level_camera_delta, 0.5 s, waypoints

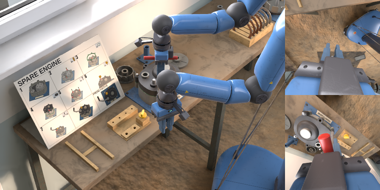R 68 1189 1364, 0 100 0, 1 0 -100, 10. L 80 1215 1089, 0 100 0, 88 0 47, 19. Base. Camera 1402, 0 70 72, 100 0 0

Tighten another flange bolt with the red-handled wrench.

R499510500500500500490 L500500500 B500500500
